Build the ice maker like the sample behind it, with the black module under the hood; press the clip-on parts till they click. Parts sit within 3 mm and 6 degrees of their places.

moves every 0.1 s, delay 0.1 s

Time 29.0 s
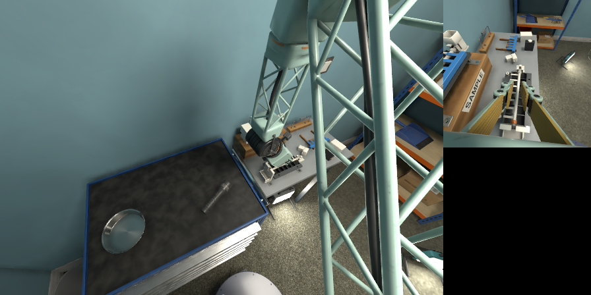C551 R587672374556577531541507409029e542491328

R550492534499500499500
R551495534
R550498535500499499500
R550499534500499499500
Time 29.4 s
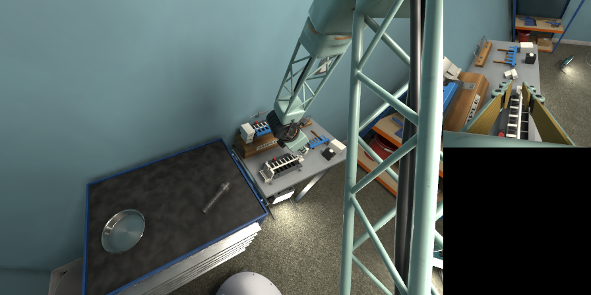C551 R607669388557577528540504409029e559492329

R551501535500499498500
R551503535
R551506534501499498500
R550509533500499498500
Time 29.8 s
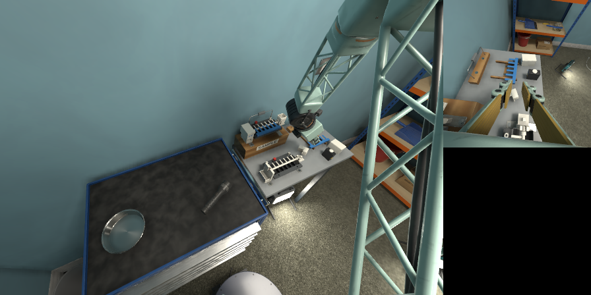C551 R629670402557577527540502409029e573498332

R543513528
R533516522500500498500
R522516514
R513515508
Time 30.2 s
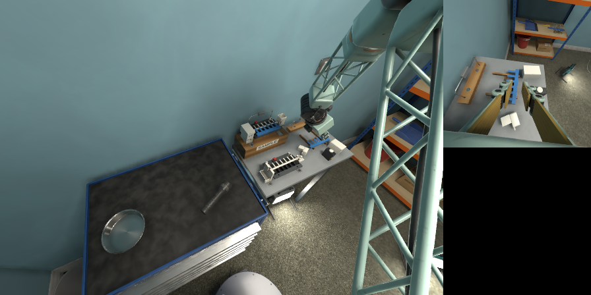C551 R645675413558577525540499408029e582508337

R506512503
R503508501
hold
hold
